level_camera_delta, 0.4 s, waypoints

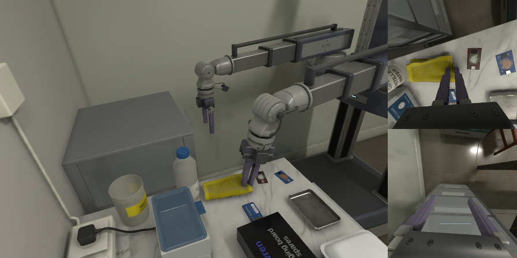R 15 505 852, 0 100 0, 25 0 -97, 80. L 110 501 502, -20 98 -2, 98 20 10, 10. Camera 1267, -5 52 85, 100 9 0

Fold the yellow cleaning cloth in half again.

R500500500 L494500499500501500495
